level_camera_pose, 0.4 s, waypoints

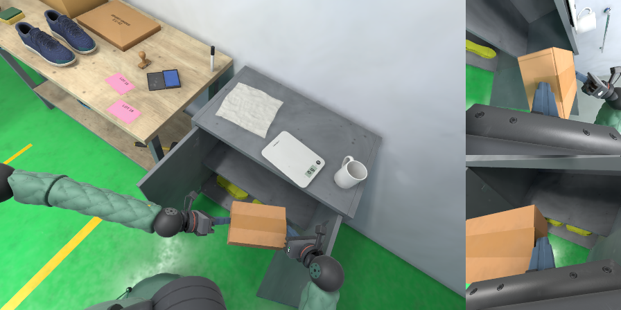R 284 800 161, -19 71 68, 98 19 9, 0. L 66 809 190, 90 41 15, 43 -78 -46, 0. Camera 1682, 9 87 49, 99 -11 0
R571700290481571568598519509000 L516702297590541515543422454000

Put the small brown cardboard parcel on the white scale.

R588678294474570566597519517000 L535680299589540522545422457000
